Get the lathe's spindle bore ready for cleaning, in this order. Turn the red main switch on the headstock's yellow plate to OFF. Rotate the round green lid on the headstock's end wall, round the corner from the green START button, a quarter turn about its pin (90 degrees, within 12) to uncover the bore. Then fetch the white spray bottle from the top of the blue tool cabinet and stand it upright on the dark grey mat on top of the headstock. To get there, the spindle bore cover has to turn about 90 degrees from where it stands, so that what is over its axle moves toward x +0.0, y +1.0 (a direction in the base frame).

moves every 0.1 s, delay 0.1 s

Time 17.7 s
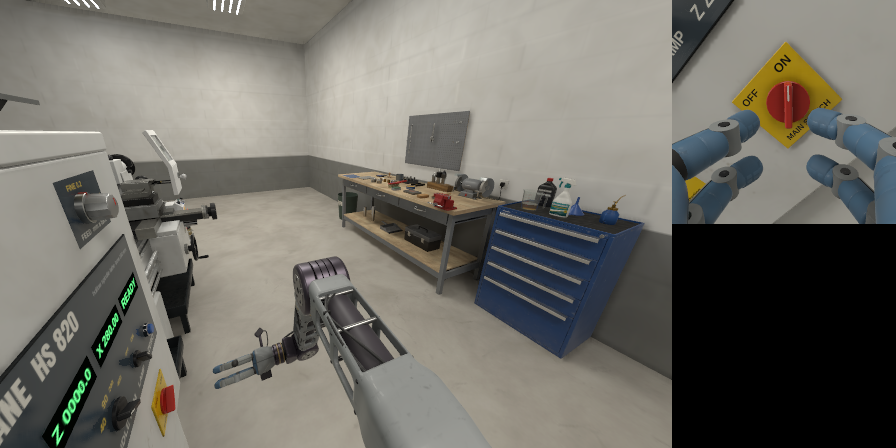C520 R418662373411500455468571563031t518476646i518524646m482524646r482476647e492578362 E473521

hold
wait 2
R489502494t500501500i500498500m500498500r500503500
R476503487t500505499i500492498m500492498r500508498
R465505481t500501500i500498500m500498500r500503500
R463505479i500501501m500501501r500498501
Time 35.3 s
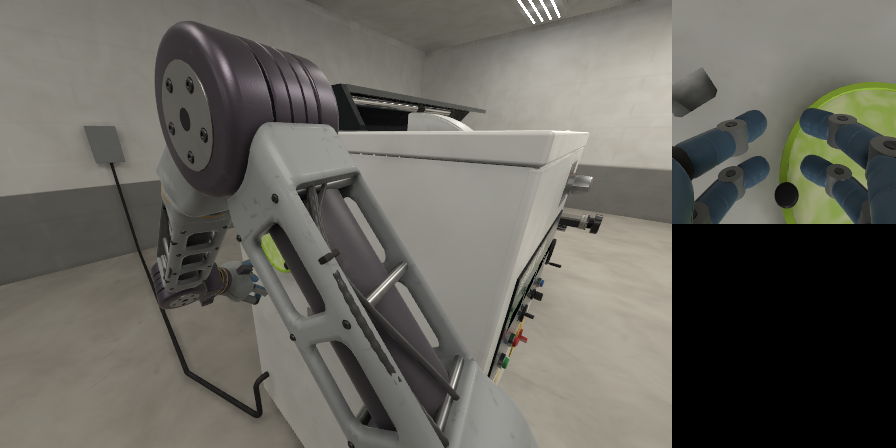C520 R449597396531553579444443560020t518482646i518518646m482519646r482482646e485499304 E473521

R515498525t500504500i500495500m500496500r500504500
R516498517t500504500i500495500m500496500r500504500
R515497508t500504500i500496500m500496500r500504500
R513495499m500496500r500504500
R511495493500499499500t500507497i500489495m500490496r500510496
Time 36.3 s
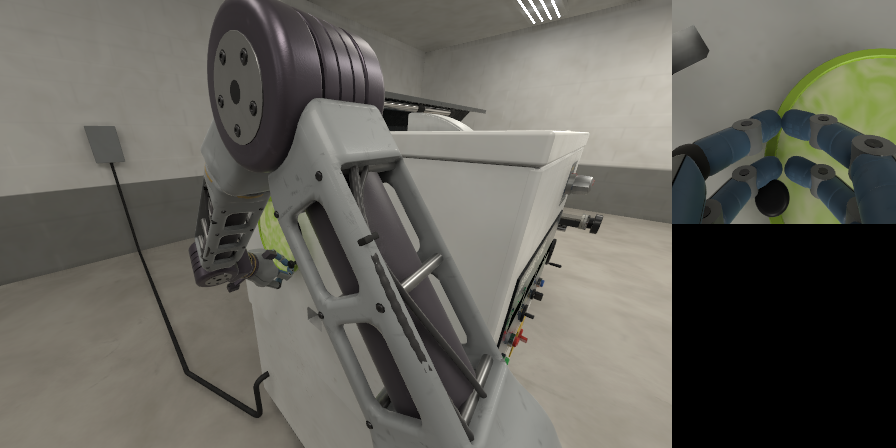C520 R463592401532555577441448562000t518492645i518505644m482506644r482492645e494494304 E473521

R523472476491500492500r500497501
R523468477491500491500t500499501
R521466478491500491500
R518464480491501491500
R517461483491501491500
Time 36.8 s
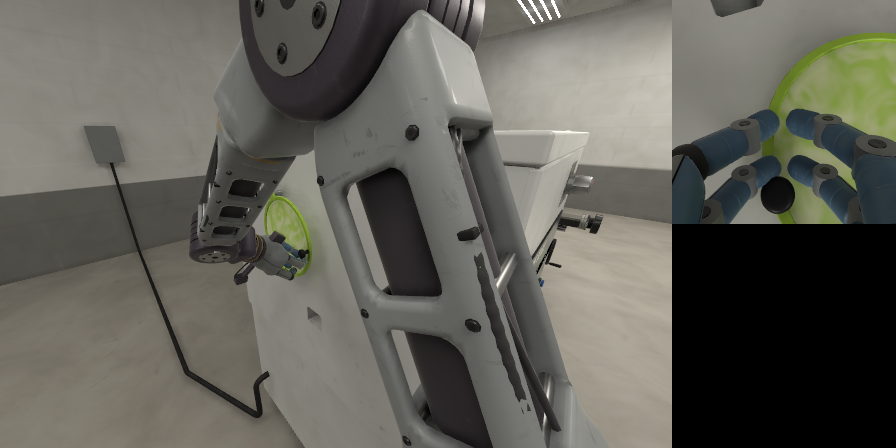C520 R474578389540560569435465567004t518490647i518510646m482510646r482490647e506486293 E473521

R514459486491501491500
R512457488491501492500
R508456490491501492500r500501500
R506455493491500491500
R503454496491500491500m500499500
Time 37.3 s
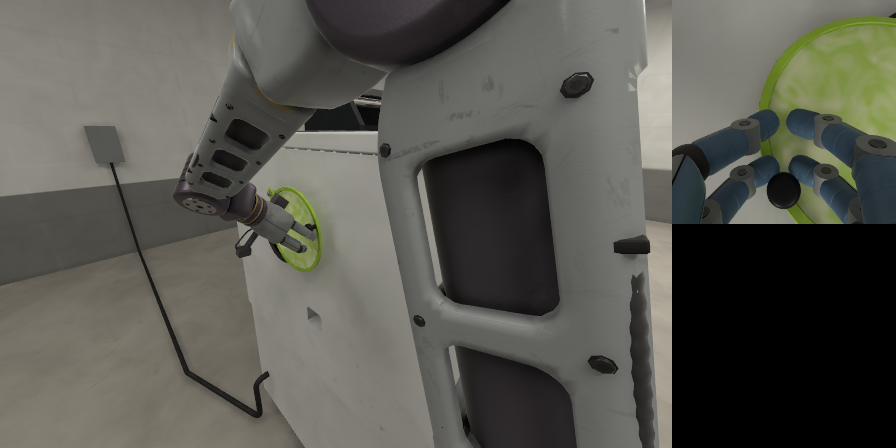C520 R481557382549564559432486572004t518490647i518510646m482511646r482489647e514482284 E473521

R501454499491500491500r500502500
R498456502492501491500m500498500
R497459504492501492500r500502499
R495465506493500493500
R495469506495500494500m500497499
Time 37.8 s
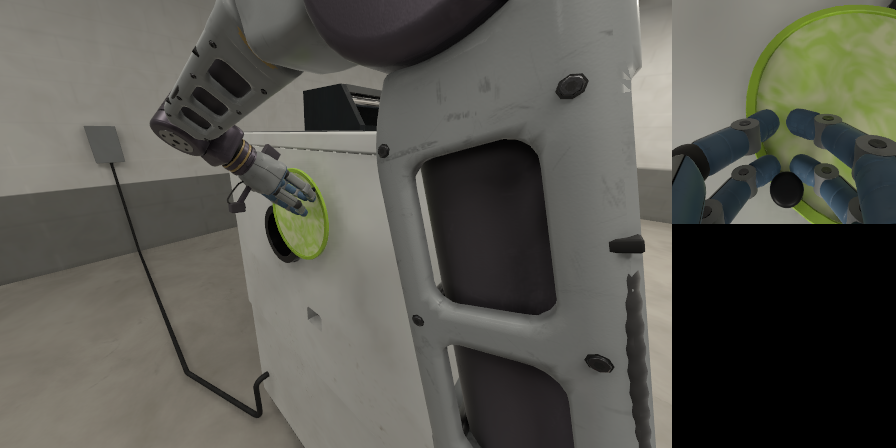C520 R482535381558565549431507572004t518490647i518510646m482511647r482489647e513482286 E473521

R495477506496500495500
R496482505498500496500
R498490503499500498500m500496499
R499496501
Rm500496498
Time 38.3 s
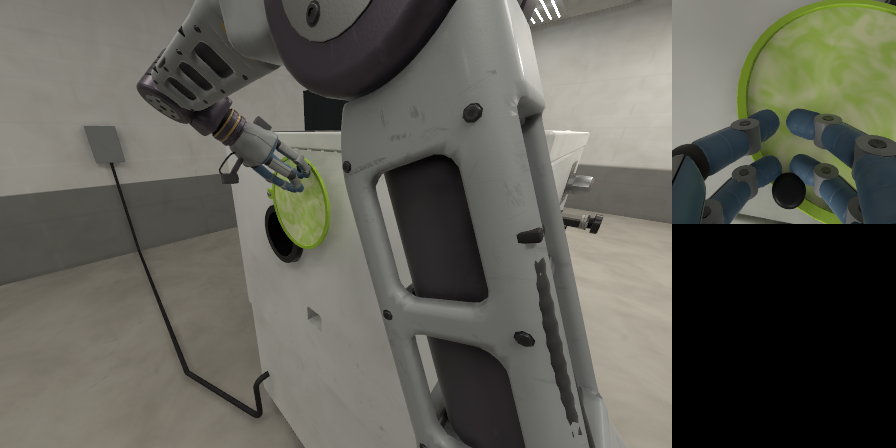C520 R480524383563564545432517571004t518490647i518510646m482511647r482490646e509484290 E473521

hold
hold
R493502493t500497500i500504500m500499498r500496500
R484506485t500493500i500507500m500504498r500493500
R472512478t500491500i500510500m500509498r500490500
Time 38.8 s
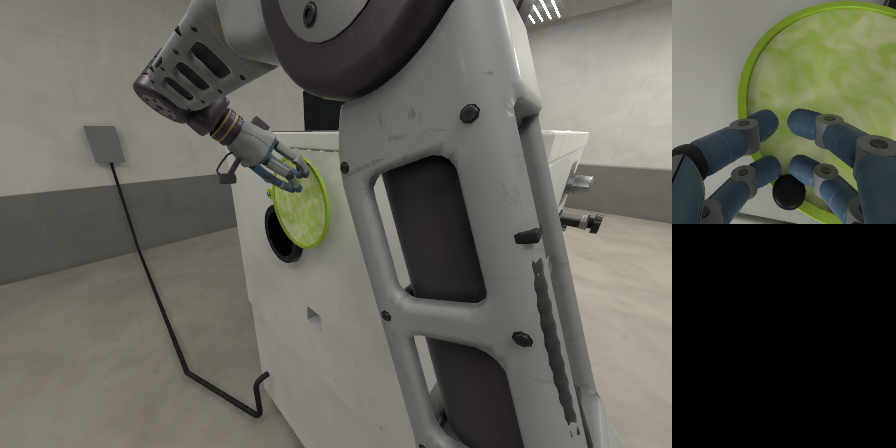C520 R478525382563564545432517571007t518488647i518512646m482510646r482489646e509484290 E473521

R466518479501499500500t500490500i500511501m500513501r500489501
R458527488501497502500t500489499i500512500m500514501r500488500
R455534500501496503500t500489500i500512500m500513501r500488500
R455539513500495504500t500489500i500512500m500512501r500488500
R458540520500494504500t500489500i500512500m500512500r500488500
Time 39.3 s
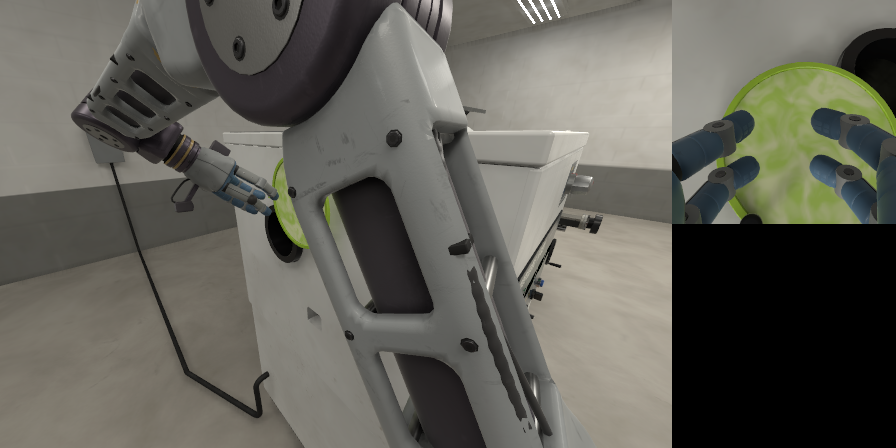C520 R459537376560564548429515569041t518471646i518528647m482528646r482472647e500487291 E473521

R461540525500494504500t500489500i500511500m500512500r500489500
R461541527500494504500t500489500i500511500m500512500r500489500
R463541529500493505500t500489500i500511500m500512500r500488500
R464542529500493505500t500489500i500512500m500511500r500488500
R464542529500493505500t500489500i500512500m500511500r500488500
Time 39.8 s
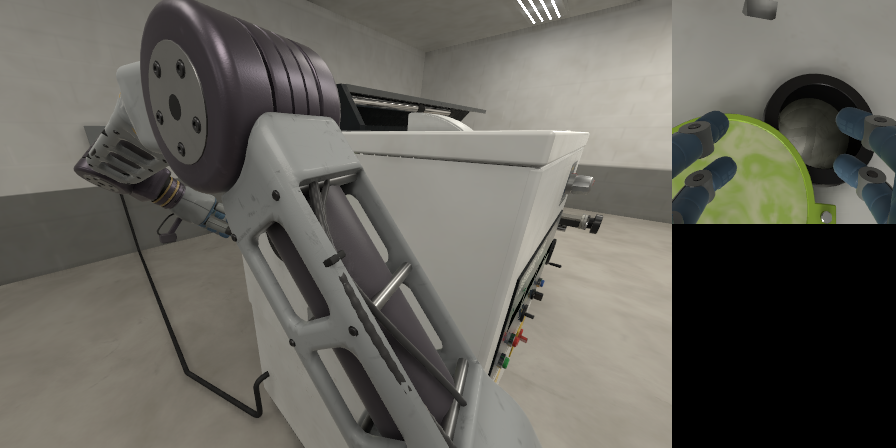C520 R439558389550568554421510561076t518453647i518545647m482546647r482454647e485498301 E473521

R464543529500493504500t500489500i500512500m500511500r500489500
R465541529500493505500t500489500i500511500m500511500r500489500
R466541528500493505500t500489500i500511500m500511500r500489500
R470537525500494505500t500488500i500511500m500511500r500489500
R474532521500494504500t500490500i500511500m500511500r500489500
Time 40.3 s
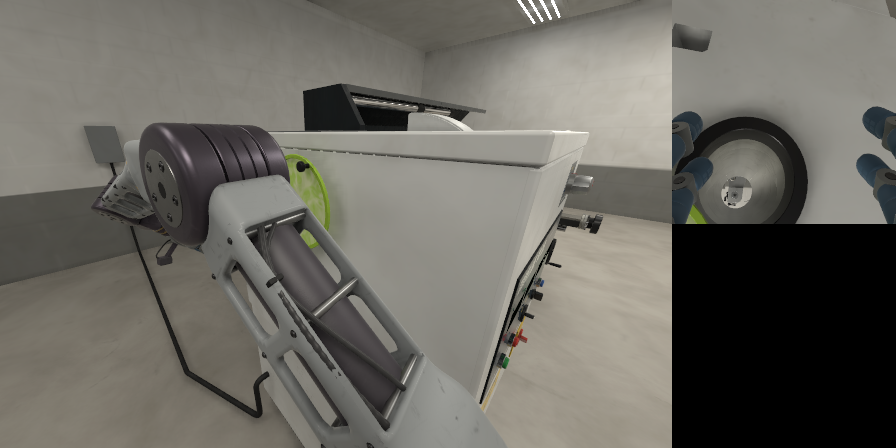C520 R420579404538572558415504552112t518435647i518564647m482563647r482436647e472513311 E473521

R480524517500495503500t500493500i500508500m500509500r500492500
R486518513500496502500
R493510507
hold
hold
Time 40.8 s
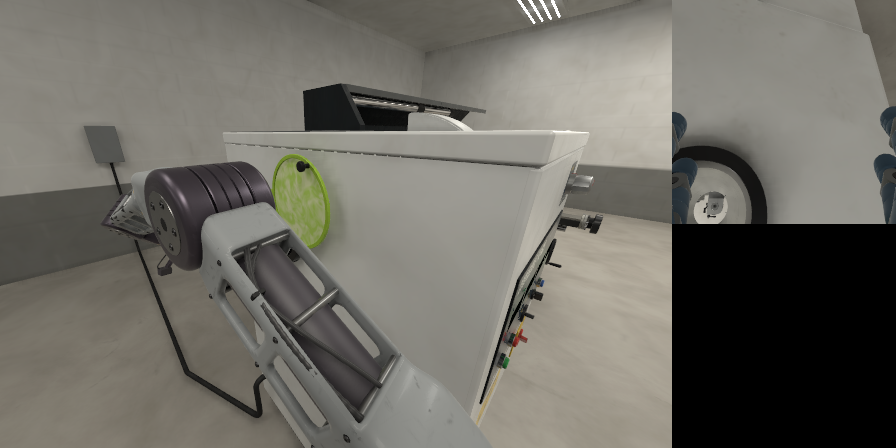C520 R413589410532573560412501547126t518426647i518574647m482574647r482426647e466522317 E473521

R500500500
hold
B498499500
B494498500
B488497500
B482495500
B476493500
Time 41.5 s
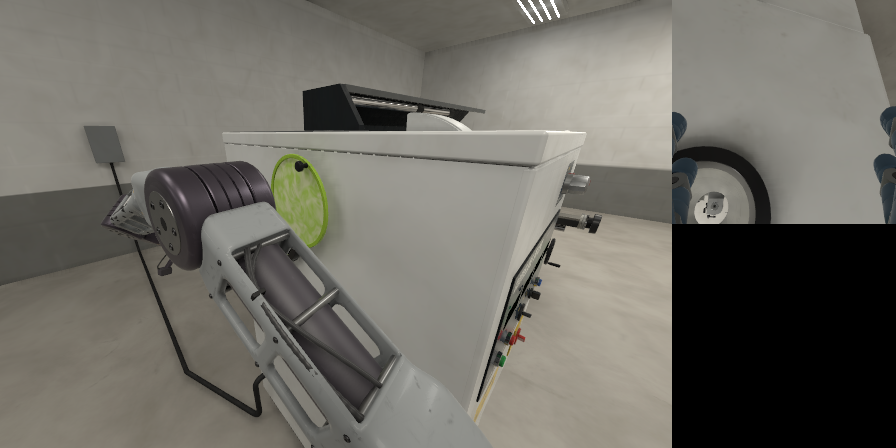C520 R413589410532573560412501547126t518426647i518574647m482574647r482426647e466522317 E473521

B469491500
B463489500
B458487499
B453487499
B448485500
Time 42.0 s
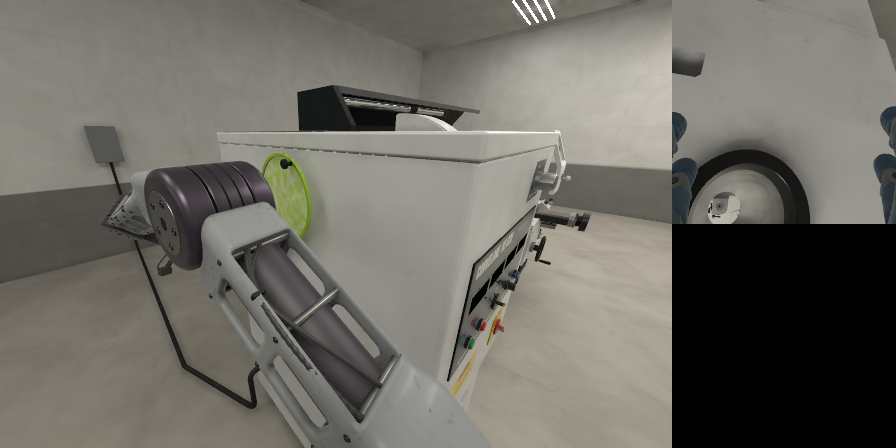C520 R413589410532573560412501547126t518426647i518574647m482574647r482426647e466522317 E473521

B443483500
B439482499
B435482499
B432480500
B430479500
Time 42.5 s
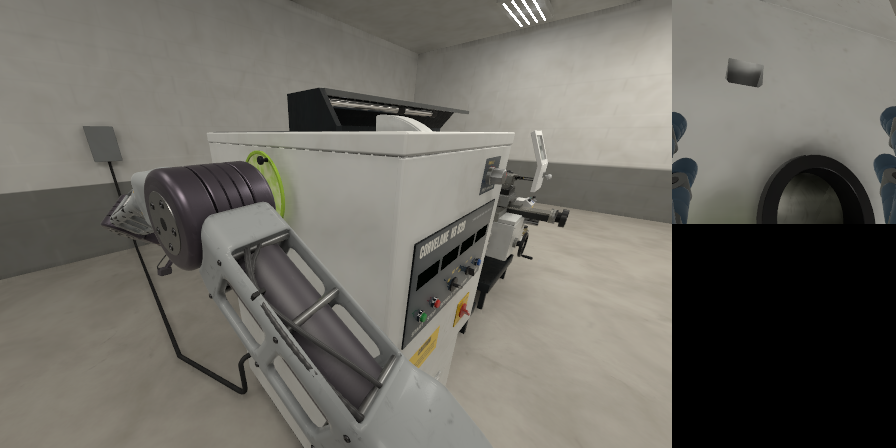C520 R413589410532573560412501547126t518426647i518574647m482574647r482426647e466522317 E473521

B428479500
B426479499
B424478499
B424477499
B424477500
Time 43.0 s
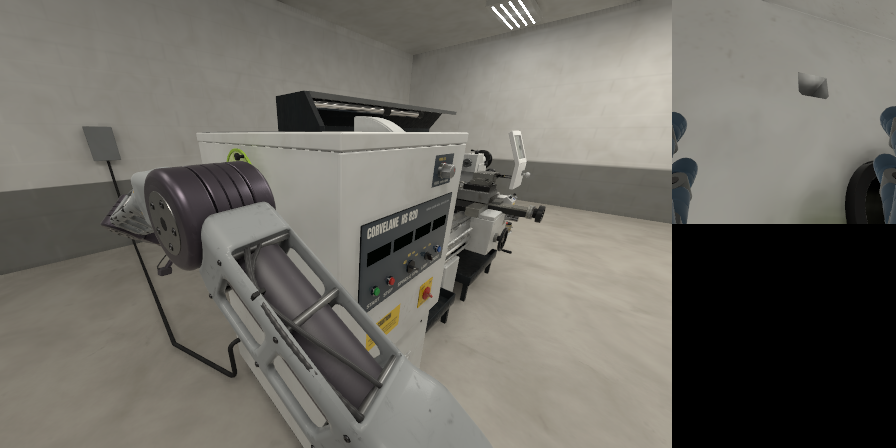C520 R413589410532573560412501547126t518426647i518574647m482574647r482426647e466522317 E473521

B425478500
B426479500
B428479499
B430479499
B433480499
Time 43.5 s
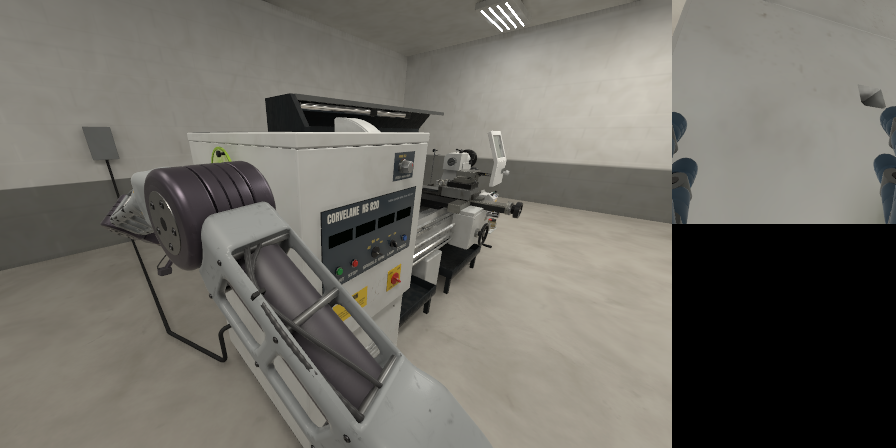C520 R413589410532573560411501547126t518426647i518574647m482574647r482426647e466522317 E473521

B436481500
B440482500
B444483500
B448485499
B453487499
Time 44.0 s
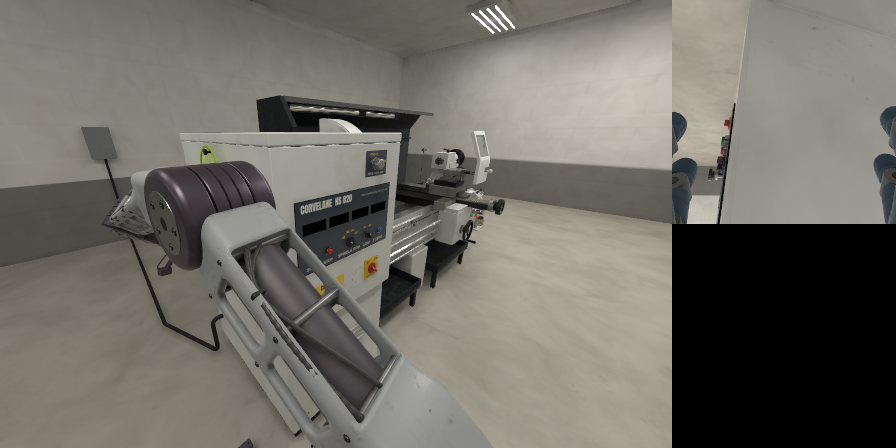C520 R413589410532573560411501547126t518426647i518574647m482574647r482426647e466522317 E473521

B459488500
B465489500
B470491500
B476493500
B482495500
